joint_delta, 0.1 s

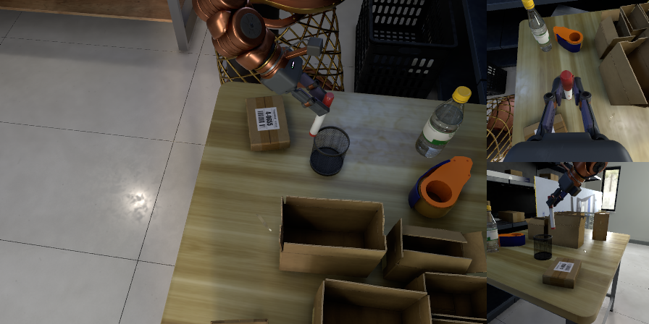R joints 58 17 14 12 30 30 75, 417 -534 248, 69 29 -66, 39 -92 0, 19. Torso joints 560. Camera 630 -1029 891, -34 39 -86, 79 61 -4

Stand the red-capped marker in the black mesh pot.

R486487484521494475515481
